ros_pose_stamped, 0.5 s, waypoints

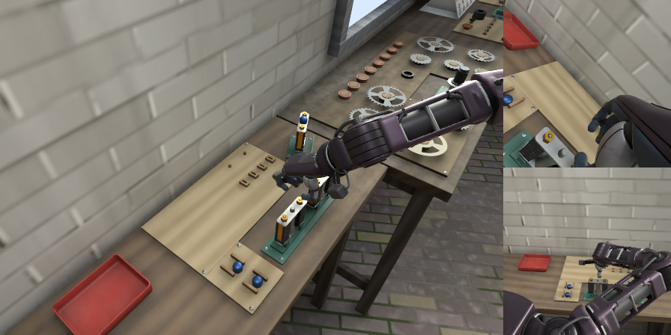R 550 -118 1005, 3 0 -100, 96 29 3, 17, tips 14 19 91, 14 61 92, 5 37 62, -8 34 55, -18 33 50. Base. Camera 263 254 1536, 53 -47 -70, -66 -75 1
pose: {position: {x: 0.5501, y: -0.1181, z: 1.0052}, orientation: {x: 0.595, y: 0.804, z: 0.011, w: 0.011}}
gripper: {position: 0.0172}
thumb: {thumb_x: 0.0139, thumb_y: 0.0190, thumb_z: 0.0906}
index: {index_x: 0.0140, index_y: 0.0608, index_z: 0.0917}
middle: {middle_x: 0.0049, middle_y: 0.0369, middle_z: 0.0620}
ring: {ring_x: -0.0080, ring_y: 0.0341, ring_z: 0.0552}
little: {little_x: -0.0175, little_y: 0.0331, little_z: 0.0501}
base: {forward: 0.0000, left: 0.0000, turn_left: 0.000}

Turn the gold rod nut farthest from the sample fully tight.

pose: {position: {x: 0.5457, y: -0.0941, z: 0.9888}, orientation: {x: 0.516, y: 0.856, z: 0.022, w: 0.014}}
gripper: {position: 0.0112}
thumb: {thumb_x: 0.0138, thumb_y: 0.0228, thumb_z: 0.0905}
index: {index_x: 0.0147, index_y: 0.0554, index_z: 0.0909}
middle: {middle_x: 0.0059, middle_y: 0.0368, middle_z: 0.0625}
ring: {ring_x: -0.0090, ring_y: 0.0341, ring_z: 0.0552}
little: {little_x: -0.0177, little_y: 0.0331, little_z: 0.0494}
